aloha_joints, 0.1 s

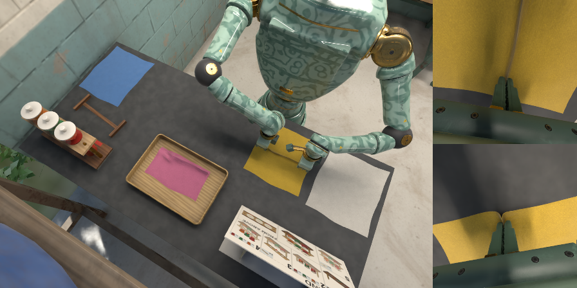R joints 86 5 -116 96 -126 76 -15, 364 18 13, 0 0 -100, -100 -1 0, 2. L joints 33 41 -53 116 86 -120 8, 367 198 13, 0 0 -100, -100 -1 0, 2. Torso joints 343. Base. Camera 826 66 1035, -33 -21 -92, -49 87 -2
[0.582, 0.708, -0.922, 2.024, 1.506, -2.092, 0.139, 0.02, 1.498, 0.084, -2.030, 1.672, -2.202, 1.327, -0.259, 0.02, 0.343, 0.000, 0.000, 0.000]

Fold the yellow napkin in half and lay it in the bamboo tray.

[0.586, 0.709, -0.923, 2.026, 1.510, -2.094, 0.142, 0.00, 1.500, 0.086, -2.028, 1.676, -2.201, 1.328, -0.257, 0.00, 0.343, 0.000, 0.000, 0.000]
